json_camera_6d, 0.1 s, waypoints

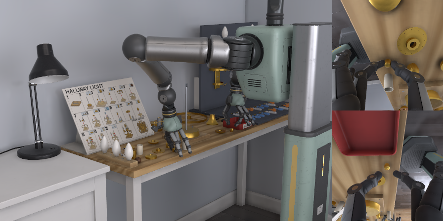R 326 60 2328, -10 99 10, 79 14 -60, 25, tips 0 -22 145, 23 101 130, 0 20 146, -23 101 130. L 34 160 2027, 13 94 31, -53 -19 82, 11, tips 0 16 145, 23 -86 141, 0 -13 147, -23 -86 141. Base. Camera 630, 0 -97 -23
{"right": {"position": [0.326, 0.060, 2.328], "rotation": [0.607, -0.024, 0.795, 0.789, 0.139, -0.598], "gripper": 0.025, "thumb": [0.000, -0.022, 0.145], "index": [0.023, 0.101, 0.130], "middle": [0.000, 0.020, 0.146], "ring": [-0.023, 0.101, 0.130]}, "left": {"position": [0.034, 0.160, 2.027], "rotation": [-0.835, 0.274, -0.477, -0.534, -0.195, 0.823], "gripper": 0.011, "thumb": [0.000, 0.016, 0.145], "index": [0.023, -0.086, 0.141], "middle": [0.000, -0.013, 0.147], "ring": [-0.023, -0.086, 0.141]}, "base": [0.000, 0.000, 0.000]}

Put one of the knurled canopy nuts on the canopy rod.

{"right": {"position": [0.326, 0.060, 2.328], "rotation": [0.612, -0.018, 0.791, 0.784, 0.145, -0.603], "gripper": 0.025, "thumb": [0.000, -0.022, 0.145], "index": [0.023, 0.102, 0.129], "middle": [0.000, 0.020, 0.146], "ring": [-0.023, 0.102, 0.129]}, "left": {"position": [0.034, 0.145, 2.026], "rotation": [-0.834, 0.284, -0.473, -0.534, -0.198, 0.822], "gripper": 0.000, "thumb": [0.000, 0.011, 0.143], "index": [0.023, -0.086, 0.141], "middle": [0.000, -0.005, 0.144], "ring": [-0.023, -0.086, 0.141]}, "base": [0.000, 0.000, 0.000]}
